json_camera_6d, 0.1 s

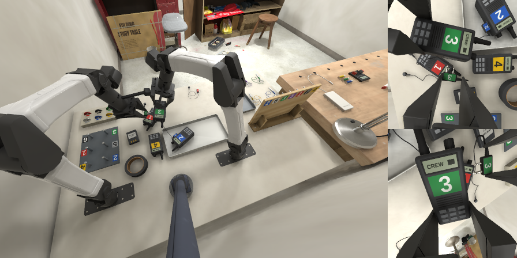R -170 -126 668, -36 39 85, -93 -12 -34, 59. L -234 -74 620, 25 36 90, 4 92 -38, 35. Camera 1430, 0 -52 -85
{"right": {"position": [-0.170, -0.126, 0.668], "rotation": [0.027, 0.910, -0.413, -0.934, -0.125, -0.336], "gripper": 0.059}, "left": {"position": [-0.234, -0.074, 0.620], "rotation": [0.969, -0.127, -0.213, 0.038, 0.924, -0.380], "gripper": 0.035}}

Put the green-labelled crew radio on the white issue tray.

{"right": {"position": [-0.170, -0.126, 0.668], "rotation": [0.027, 0.910, -0.414, -0.934, -0.125, -0.335], "gripper": 0.049}, "left": {"position": [-0.230, -0.075, 0.621], "rotation": [0.968, -0.123, -0.218, 0.034, 0.927, -0.374], "gripper": 0.025}}
